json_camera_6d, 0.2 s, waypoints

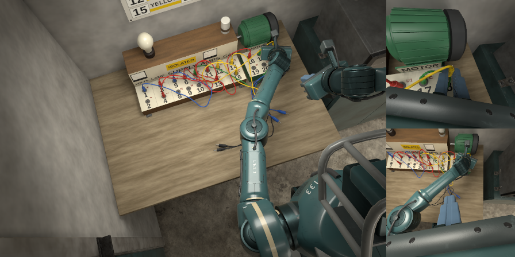R 316 -137 864, -17 -18 97, 83 -55 5, 0. L 329 -338 1268, 12 -51 85, 99 6 -11, 11. Base. Camera 2051, -8 -33 -94
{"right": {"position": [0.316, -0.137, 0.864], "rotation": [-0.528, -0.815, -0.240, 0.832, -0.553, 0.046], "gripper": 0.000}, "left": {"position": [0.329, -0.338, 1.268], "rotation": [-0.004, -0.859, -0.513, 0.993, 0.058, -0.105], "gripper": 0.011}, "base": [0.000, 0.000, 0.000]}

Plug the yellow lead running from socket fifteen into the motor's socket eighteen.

{"right": {"position": [0.316, -0.138, 0.864], "rotation": [-0.528, -0.815, -0.240, 0.832, -0.553, 0.047], "gripper": 0.000}, "left": {"position": [0.329, -0.338, 1.269], "rotation": [-0.006, -0.862, -0.507, 0.992, 0.058, -0.109], "gripper": 0.000}, "base": [0.000, 0.000, 0.000]}
